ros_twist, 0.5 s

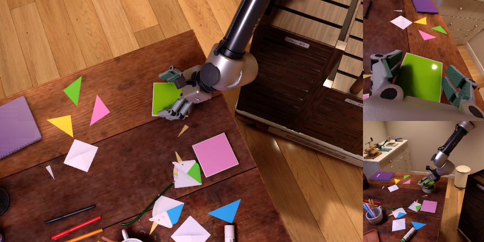R 528 558 839, 67 28 -68, 38 -93 -1, 99. Camera 272 951 1934, 16 -30 -94, -92 -40 -3

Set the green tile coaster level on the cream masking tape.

twist: {linear: {x: -0.002, y: -0.029, z: -0.025}, angular: {x: 0.00, y: 0.00, z: 0.00}}
gripper: {position: 0.090}
